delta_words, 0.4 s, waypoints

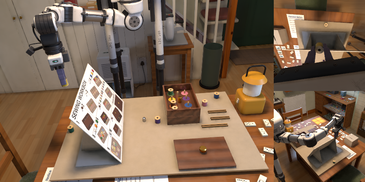R -333 441 773, -1 100 -1, -28 0 96, 26. Base. Camera 789, -5 56 83, 100 9 0

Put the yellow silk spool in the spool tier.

R right 140 up 1 away 57 tipaway 0 close 5 B500500500
